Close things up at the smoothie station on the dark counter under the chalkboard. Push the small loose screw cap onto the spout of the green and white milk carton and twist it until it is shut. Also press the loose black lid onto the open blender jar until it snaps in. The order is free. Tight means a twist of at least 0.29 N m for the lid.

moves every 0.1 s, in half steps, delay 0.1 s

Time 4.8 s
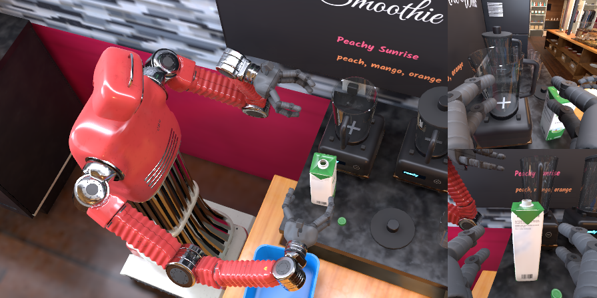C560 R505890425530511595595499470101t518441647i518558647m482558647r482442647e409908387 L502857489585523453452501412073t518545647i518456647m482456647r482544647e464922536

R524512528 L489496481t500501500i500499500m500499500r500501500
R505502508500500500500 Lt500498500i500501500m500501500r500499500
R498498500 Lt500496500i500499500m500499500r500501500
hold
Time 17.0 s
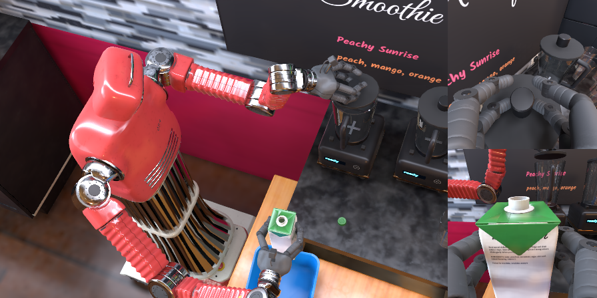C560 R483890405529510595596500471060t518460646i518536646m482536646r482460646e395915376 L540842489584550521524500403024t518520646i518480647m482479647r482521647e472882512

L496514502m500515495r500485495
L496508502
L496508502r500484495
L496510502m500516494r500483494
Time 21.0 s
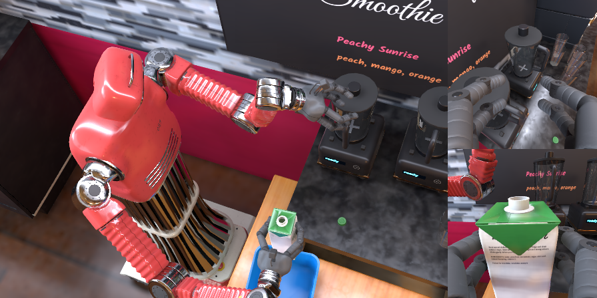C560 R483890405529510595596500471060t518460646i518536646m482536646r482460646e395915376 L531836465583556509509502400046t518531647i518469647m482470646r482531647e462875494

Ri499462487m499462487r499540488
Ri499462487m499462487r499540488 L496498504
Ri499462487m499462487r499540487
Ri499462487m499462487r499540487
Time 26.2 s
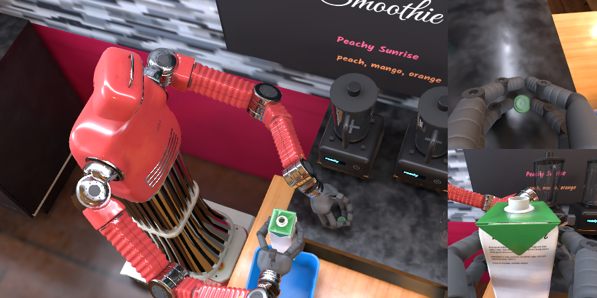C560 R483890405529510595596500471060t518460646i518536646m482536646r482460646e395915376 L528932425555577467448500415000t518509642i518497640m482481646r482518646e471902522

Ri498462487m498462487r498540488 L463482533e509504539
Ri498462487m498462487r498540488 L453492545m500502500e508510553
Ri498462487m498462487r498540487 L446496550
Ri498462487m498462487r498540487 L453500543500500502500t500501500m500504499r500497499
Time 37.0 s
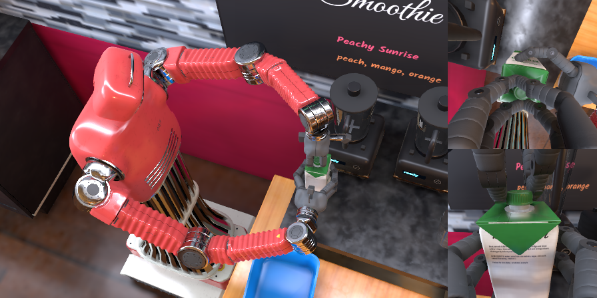C560 R511896452529510595596501471060t519461646i518536646m482536646r482460646e415912402 L510877451500600500482500402000t520497642i518491649m482497645r482506646e469844517

Ri497462487m497462487r497540487 L498502502500584500500e502504500
Ri497462487m497462487r497540487 L498502502500598500500
Ri498462487m498462487r497540487 L498504502500606500500
Ri498462487m498462487r497540487 L496504500500606500500e502504502
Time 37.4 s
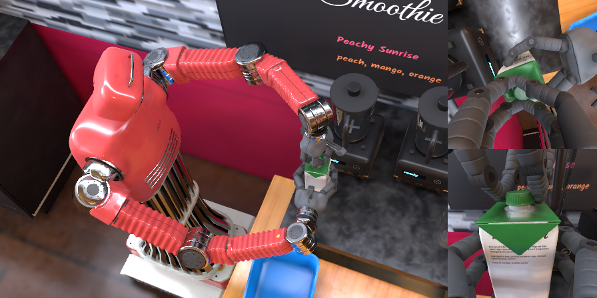C560 R511896452529510595596501471060t519460646i518536646m482536646r482460646e415912402 L510878451500600500428500431000t520497642i518491649m482497645r482506646e470845518

Ri498462487m498462487r498540487 L496506500500606500500
Ri498462487m498462487r498540487 L498506500500604500500
Ri498462487m498462487r498540487 L498506500502604500500
Ri498462487m498462487r498540487 L498506500502606500500
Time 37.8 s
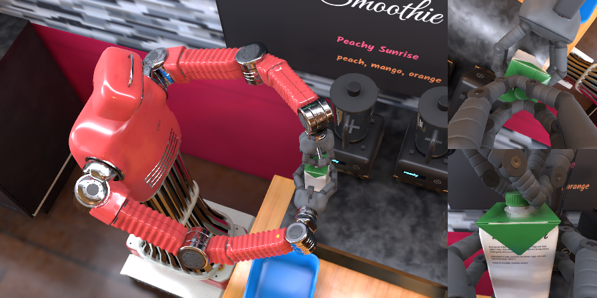C560 R511896452529510595596500471060t519460646i518536646m482536646r482460646e415912402 L510878451500600499400500501000t520497642i518491648m482497645r482506646e470846518

Ri498462487m498462487r498540487 L496506500502604500500e500504500
Ri498462487m498462487r498540487 L496506502500606500500
Ri498462487m498462487r498540487 L498504502500606500500
Ri498462487m498462487r498540487 L498504500502608500500
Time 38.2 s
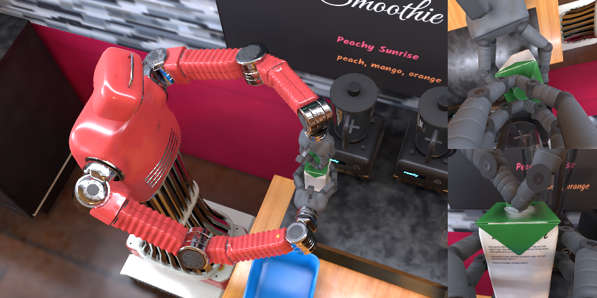C560 R511896452529510595596500471060t519460646i518536646m482536646r482460646e415912402 L510878451500600499428501569000t520497642i518491649m482497645r482506646e470846518

Ri498462487m498462487r498540487 L496504500502606500500e500502496
Ri498462487m498462487r498540487 L496504500502606500500
Ri498462487m498462487r498540487 L496504502502608500500
Ri498462487m498462487r498540487 L496504502500604500500
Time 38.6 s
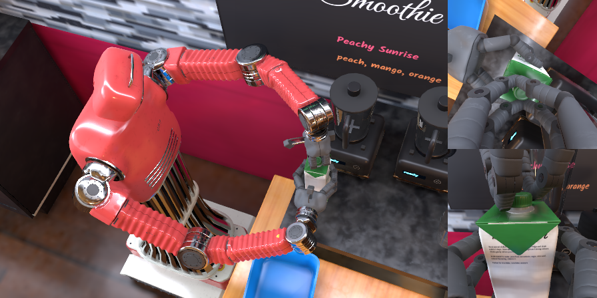C560 R511896452529510595596500471060t519460646i518536646m482536646r482460646e415912402 L510878451500600500497500600000t520497642i518491648m482497645r482506646e470847518

Ri498462487m498462487r498540487 L496504500500606500500
Ri498462487m498462487r498540487 L498504502500606500500e502502502
Ri498462487m498462487r498540487 L496504502502606500500
Ri498462487m498462487r498540487 L496504502502604498500
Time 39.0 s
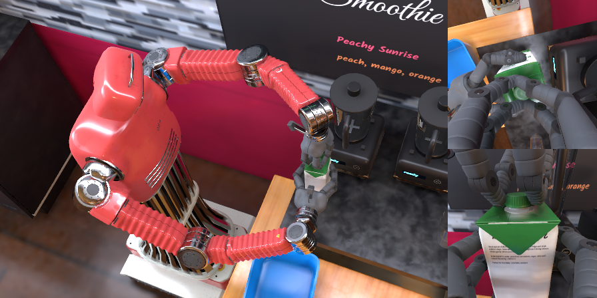C560 R511896452529511595596500471060t519460646i518536646m482536646r482460646e415912402 L510878451499600499567501574000t520497642i518491649m482497645r482506646e470847517

Ri498462487m498462487r498540487 L498504500500604498500
Ri498462487m498462487r498540487 L498504502500606500500
Ri498462487m498462487r498540487 L498504502500604500500e502502502
Ri498462487m498462487r498540487 L498504502500600500500
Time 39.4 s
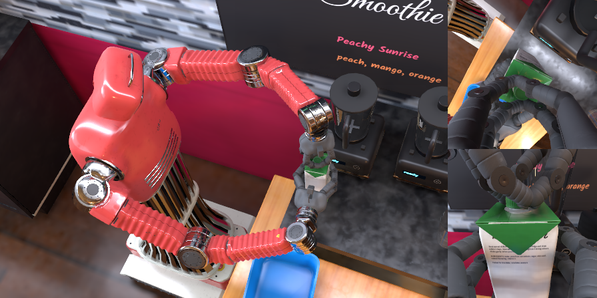C560 R511896452529510595596500471060t519460646i518536646m482536646r482460646e415912402 L510878451500600500600500506000t520496641i518491649m482498644r482505646e471848517

Ri498462487m498462487r498540487 L500504502500582500500
Ri498462487m498462487r498540487 L498502502500562500500
Ri498462487m498462487r498540487 L498502502500532500500
Ri498462487m498462487r498540487
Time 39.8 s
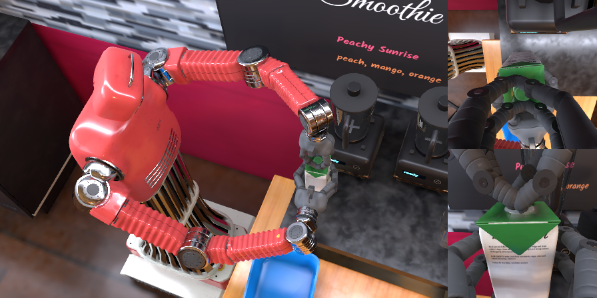C560 R511896452529510595596501471060t519460646i518536646m482536646r482460646e415912402 L510879451500600500589500455000t520496641i518490649m482499644r482507646e471848517

Ri498462487m498462487r498540487 L498500502
Ri498462487m498462487r498540487
Ri498462487m498462487r498540488 Lt499487492i500538475m500526482r500466477
Ri498462487m498462487r498540488 L498496502t499500498i500523485m500511492r500481488
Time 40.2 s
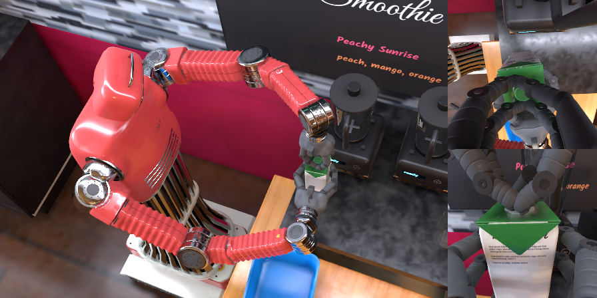C560 R511896452529510595596501471060t519460646i518536646m482536646r482460646e415912402 L510879451499600500589500453000t520496641i518490649m482499644r482508647e471849517

Ri498462487m498462487r498540487 Lt499518504i500499496m500489501r500504498
Ri498462487m498462487r498540487 L498496502t499521505i500486498m500477503r500515500
Ri498462487m498462487r498540488 L496496502500500498500t499523506m500478504r500515501
Ri498462487m498462487r498540488 Lt499521504m500482503r500513501
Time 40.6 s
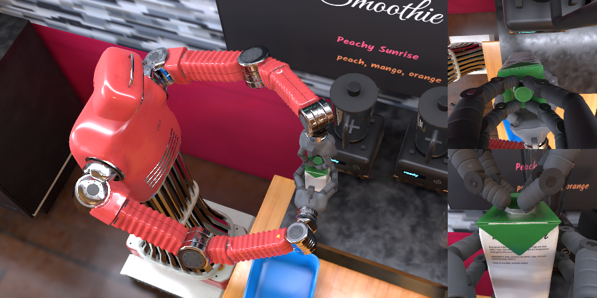C560 R511896452529510595596501471060t519460646i518536646m482536646r482460646e415912402 L510879451500600500589500454012t519513645i518484646m482486645r482516646e471848517

Ri498462487m498462487r498540488 L496494502500484500500t499509501m500493501r500505500e496486504
Ri498462487m498462487r498540487 L498494500500444500500t499503500i500498500m500498500
Ri498462487m498462487r498540487 L498494500500408500500t500499500m500501500e494486502
Ri498462487m498462487r498540488 L496496502500396500500t500499500
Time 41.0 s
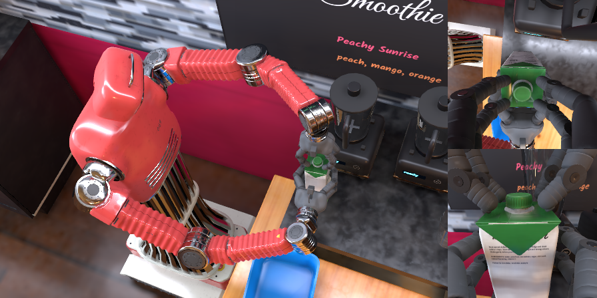C560 R511896452529510595596500471060t519460646i518536646m482536646r482460646e415912402 L510879451500600500598500479033t518525647i518476647m482475647r482524647e470847518

Ri498462487m498462487r498540488 L496496504500394500500t500499500
Ri498462487m498462487r498540488 L496496502500392500500
Ri498462487m498462487r498540487 L498496498500410500500
Ri498462487m498462487r498540487 L505498490500448500500
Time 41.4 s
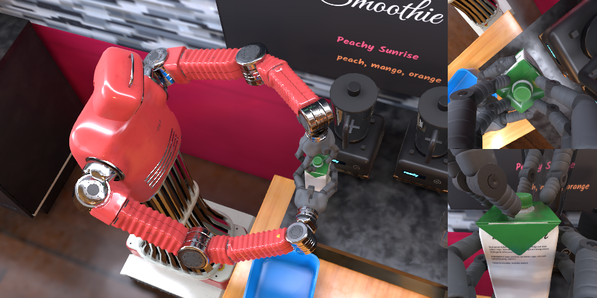C560 R511896452529510595596500471060t519460646i518536646m482536646r482460646e415912402 L510879451500600500585500553032t518524647i518476647m482476647r482524647e470846518

Ri498462487m498462487r498540488 L509498487
Ri498462487m498462487r498540488 L511500485
Ri498462487m498462487r498540487 L509498487
Ri498462487m498462487r498540487
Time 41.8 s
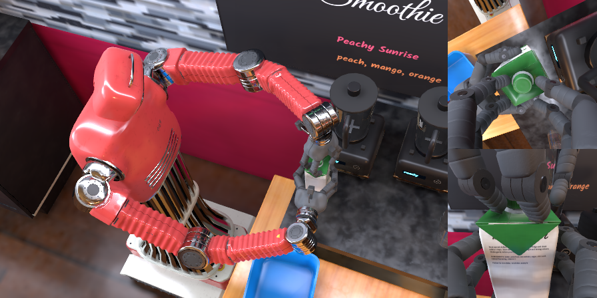C560 R511896452529510595596500471060t519460646i518536646m482536646r482460646e415912402 L512879448499600500576500565032t518524647i518476647m482476647r482524647e468846512

Ri498462487m498462487r498540488
Ri498462487m498462487r498540488 L496496502
Ri498462487m498462487r498540487
Ri498462487m498462487r498540487
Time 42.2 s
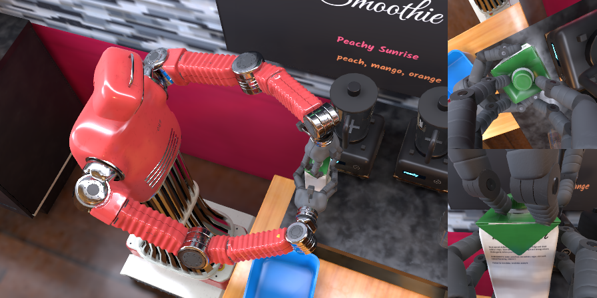C560 R511896452529510595596500471060t519460646i518536646m482536646r482460646e415912402 L513879447500600500576500565032t518524647i518476647m482476647r482524647e467846510

Ri498462487m498462487r498540488 Lt500499500i500501500m500501500r500499500
Ri498462487m498462487r498540488 Lt500495500i500504500m500505500r500496500
Ri498462487m498462487r498540487 L498496502t500495500i500505500m500505500r500495500
Ri498462487m498462487r498540487 Lt500495500i500505500m500505500r500495500
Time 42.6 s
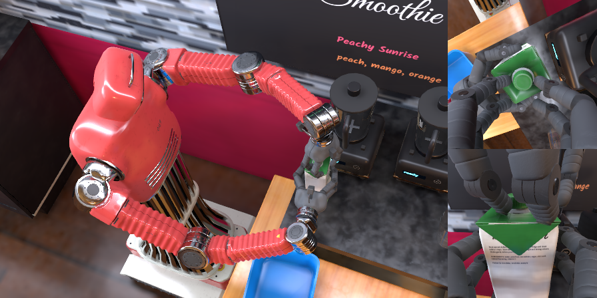C560 R511896452529510595596500471060t519460646i518536646m482536646r482460646e415912402 L513879447500600500576500565027t518521647i518478647m482479647r482522647e467846510

Ri498462487m498462487r498540488 Lt500499500i500501500m500506500r500495500
Ri498462487m498462487r498540488 Lm500505500r500495500
Ri498462487m498462487r498540487 Lm500506500r500495500
Ri498462487m498462487r498540487 Lm500506500r500495500
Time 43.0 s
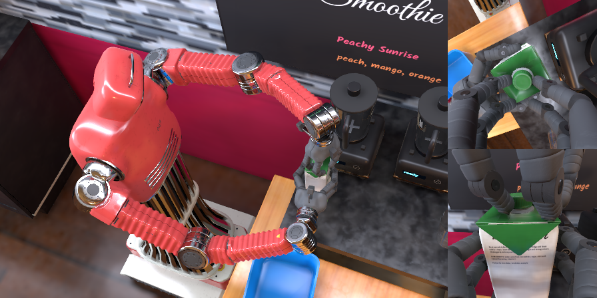C560 R511896452529510595596500471060t519460646i518536646m482536646r482460646e415912402 L513879447500600500576500565025t518520647i518479647m482485647r482516647e467846510

Ri498462487m498462487r498540488 Lm500506500r500495500
Ri498462487m498462487r498540488 Lm500506500r500495500
Ri498462487m498462487r498540487 Lm500506500r500495500
Ri498462487m498462487r498540487 Lm500505500r500495500
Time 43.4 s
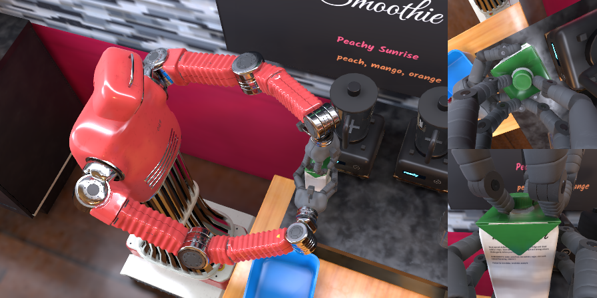C560 R511896452529510595596500471060t519460646i518536646m482536646r482460646e415912402 L513879447500600500576500565025t518520647i518479647m482492647r482510647e467846510

Ri498462487m498462487r498540488 Lr500495500
Ri498462487m498462487r498540488 Lt500491497i500512496m500511494r500489495
Ri498462487m498462487r498540487 Lt500481492i500526489m500524485r500477486
Ri498462487m498462487r498540487 Lt500473487i500537480m500534475r500467476
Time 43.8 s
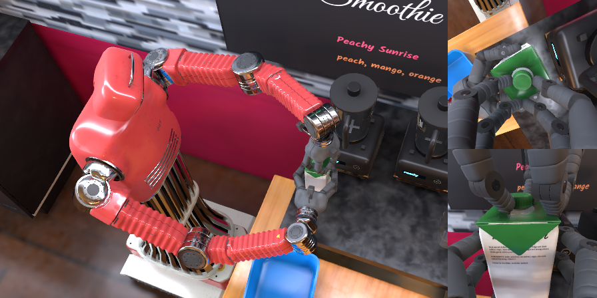C560 R511896452529510595596500471060t519460646i518536646m482536646r482460646e415912402 L513879447500600500576500565023t518519647i518480646m482495647r482506647e467846510

Ri498462487m498462487r498540487
Ri498462487m498462487r498540487 Lm500533477r500468478
Ri498462487m498462487r498540487
Ri498462487m498462487r498540487
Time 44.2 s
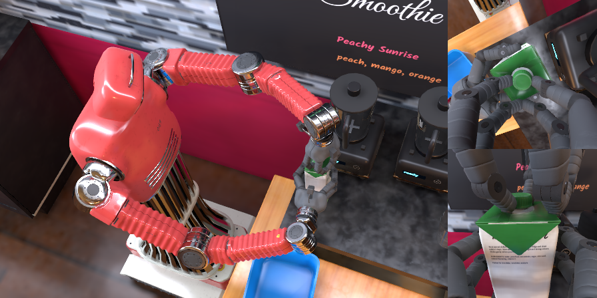C560 R511896452529510595596500471060t519460646i518536646m482536646r482460646e415912402 L513879447500600500576500565020t518518646i518481646m482496646r482505645e467846510

Ri498462487m498462487r498540487
Ri498462487m498462487r498540487
Ri498462487m498462487r498540487
Ri498462487m498462487r498540487
Ri498462487m498462487r498540487
Ri498462487m498462487r498540487
Ri498462487m498462487r498540487
Ri498462487m498462487r498540487
Ri498462487m498462487r498540487
Ri498462487m498462487r498540487 L494496500500512500500
Ri498462487m498462487r498540487 L492496499500528500500e498494506
Ri498462487m498462487r498540487 L490496499500536500500
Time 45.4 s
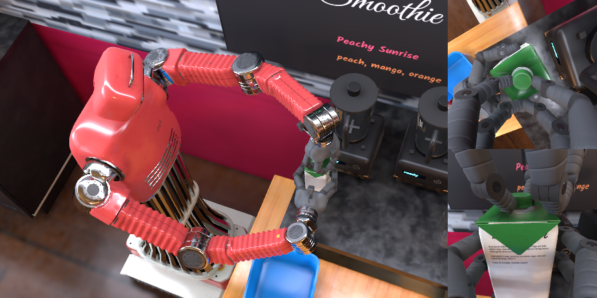C560 R511896452529510595596500471060t519460646i518536646m482536646r482460646e415912402 L513879447500600500580500560020t518518646i518482646m482496646r482505645e467846510

Ri498462487m498462487r498540487 L490494499500536500500
Ri498462487m498462487r498540487 L492494499500526500500
Ri498462487m498462487r498540487
Ri498462487m498462487r498540487
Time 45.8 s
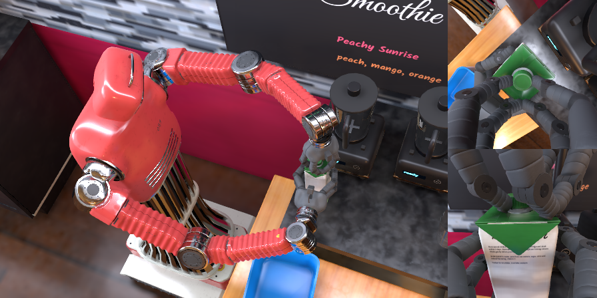C560 R511896452529510595596500471060t519460646i518536646m482536646r482460646e415912402 L512879447500600500591500542020t519518646i518482646m482496646r482505645e467845511

Ri498462487m498462487r498540487
Ri498462487m498462487r498540487 L496496502500502500500
Ri498462487m498462487r498540487 L494496502500512500500
Ri498462487m498462487r498540487 L494494500500522500500
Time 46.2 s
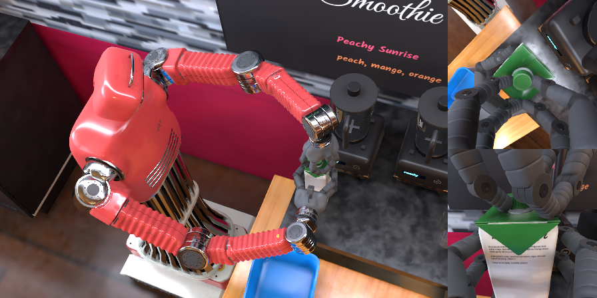C560 R511896452529510595596500471060t519460646i518536646m482536646r482460646e415912402 L512879447500600500591500541020t519518646i518482646m482496646r482505645e467845511

Ri498462487m498462487r498540487 L492494499500528500500
Ri498462487m498462487r498540487 L490494499500528500500
Ri498462487m498462487r498540487 L492494501500520500500
Ri498462487m498462487r498540487
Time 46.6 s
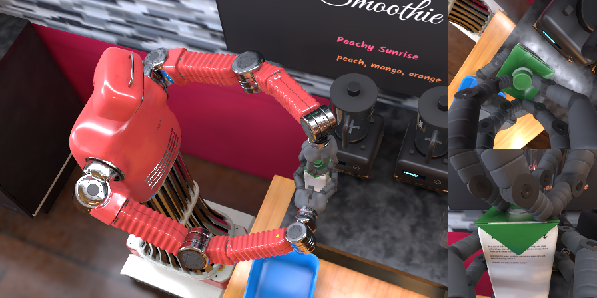C560 R511896452529510595596500470060t519460646i518536646m482536646r482460646e415912401 L511879446500600500597500524020t520518646i518482646m482496646r482505645e467846511

Ri498462487m498462487r498540487 L496496502
Ri498462487m498462487r498540487
Ri498462487m498462487r498540487 Li501535481
Ri498462487m498462487r498540487 L494494502500512500500i501535481
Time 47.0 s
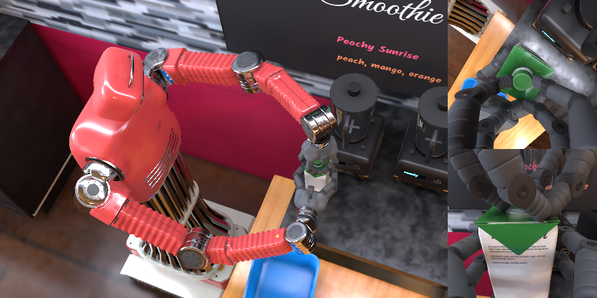C560 R511896452530510595595500470060t519460646i518536646m482536646r482460646e415912401 L511879446500600500598500522020t520518646i518482646m482496646r482505645e467846511

Ri498462487m498462487r498540487 L492494501500522500500i501535481
Ri498462487m498462487r498540487 L492494503500528500500i502535481
Ri498462487m498462487r498540487 L492496503500530500500i502535481
Ri498462487m498462487r498540487 L494496502500520500500i502535481
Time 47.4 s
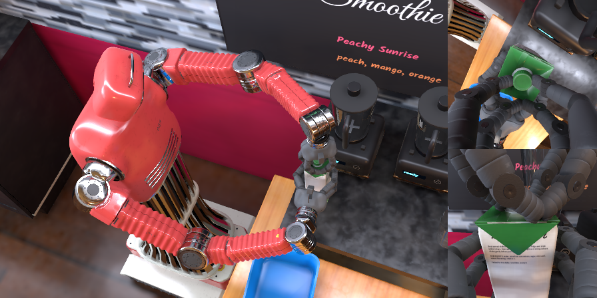C560 R511896452530510595595500470060t519460646i518536646m482536646r482460646e415912401 L510879446500600500600500507020t520518646i518482646m482496646r482505645e467846511

Ri498462487m498462487r498540487 L494494502500510500500i502535481
Ri498462487m498462487r498540487 Li502535482
Ri498462487m498462487r498540487 Li502535482
Ri498462487m498462487r498540487 Lt499478490i502530485m500529481r500472482
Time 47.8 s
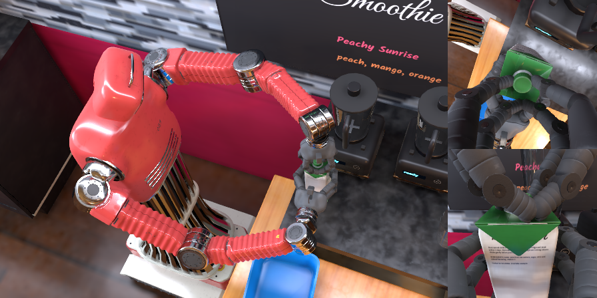C560 R511896451529510595596500471060t519460646i518536646m482536646r482460646e415912401 L510879447500600500600500501019t520517646i518482646m482496646r482505645e468846512

Ri498462487m498462487r498540487 Lt499491497i501513495m500513494r500487494
Ri498462487m498462487r498540487 Lt500501500i500500501m500501500r500499500
Ri498462487m498462487r498540487 Li500499500m500499500r500501500
Ri498462487m498462487r498540487
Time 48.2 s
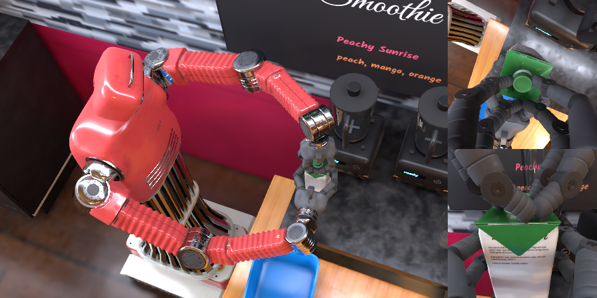C560 R511896452529510595596500471060t519460646i518536646m482536646r482460646e415912402 L510879447500600500600500501023t520519647i518481647m482495647r482507646e468846512

Ri498462487m498462487r498540487 Lt500500499i500500499m500500499r500500499
Ri498462487m498462487r498540487 Lt500501499i500499499m500499499r500501499
Ri498462487m499462487r498540487 Lt499506500i500495500m500494500r500506500
Ri499462487m499462487r499540487 Lt499510500i500490500m500487500r500513500
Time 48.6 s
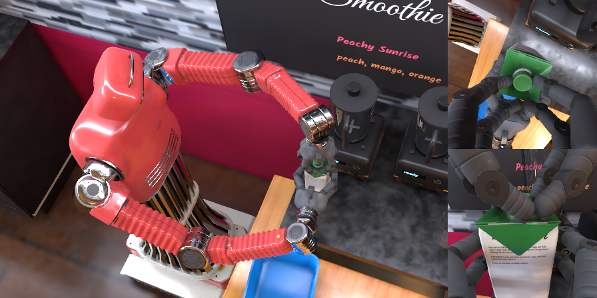C560 R511896452529510595596500471060t519460646i518536646m482536646r482460646e415912402 L510879446500600500600500500026t520521646i518479646m482493646r482509646e468846512

Ri499462487m499462487r499540487 Lt499508501i500493501m500484501r500515501
Ri499462487m499462487r499540487 Lt499502500i500497500m500487500
Ri499462487m499462487r499540487 Lt500498500i500501500m500492500
Ri499462487m499462487r499540487 L498496502500498500500t500497500i500502500r500503500
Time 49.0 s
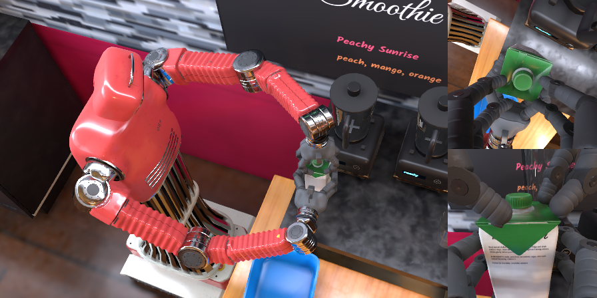C560 R511896452529510595596500471060t519460646i518536646m482536646r482460646e415912402 L510879446500600500600500500041t518529646i518472647m482477646r482523646e468846512

Ri499462487m499462487r499540487 L500496502500486500500t500497500i500503500
Ri499462487m499462487r499540487 L502494502500472498500
Ri499462487m499462487r499540487 L502494502500464498500
Ri499462487m499462487r499540487 L502494502500460500500
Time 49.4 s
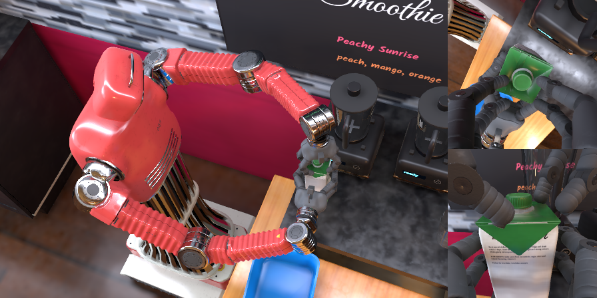C560 R511896452529510595596500471060t519460646i518536646m482536646r482460646e415912402 L511879447500600500599500514035t518526646i518475646m482475646r482525646e467846511

Ri499462487m499462487r499540487 L502496502500462500500
Ri499462487m499462487r499540487 L502498502500462500500e496494500
Ri499462487m499462487r499540487 L502498504500462500500
Ri499462487m499462487r499540487 L504496504500462500500
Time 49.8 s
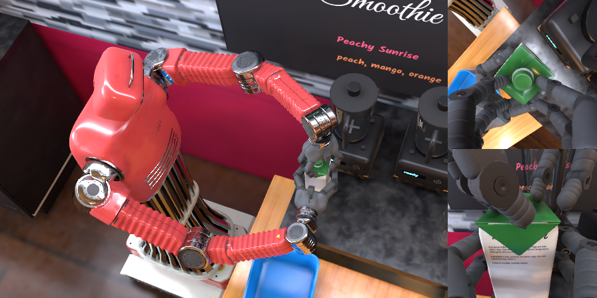C560 R511896452529510595596500471060t519460646i518536646m482536646r482460646e415912402 L512879447500600500591500542035t518525646i518475646m482475646r482525646e467845511

Ri499462487m499462487r499540487 L500498504500474500500
Ri499462487m499462487r499540487 L498498502
Ri499462487m499462487r499540487
Ri499462487m499462487r499540487
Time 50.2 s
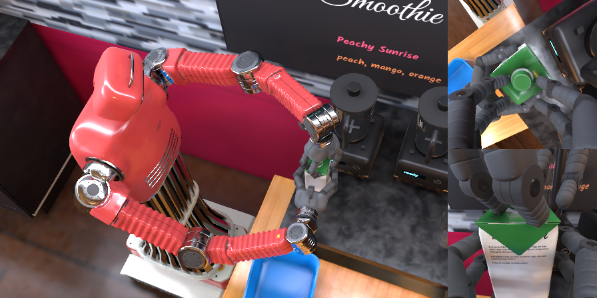C560 R511896452529510595596500471060t519460646i518536646m482536646r482460646e415912402 L513879447499600500583500555035t518525646i518475646m482475646r482525646e467845510

Ri499462487m499462487r499540487
Ri499462487m499462487r499540487
Ri499462487m499462487r499540487 Lt500498500i500502500m500502500r500498500
Ri499462487m499462487r499540487 L496494500t500495500i500505500m500504500r500495500
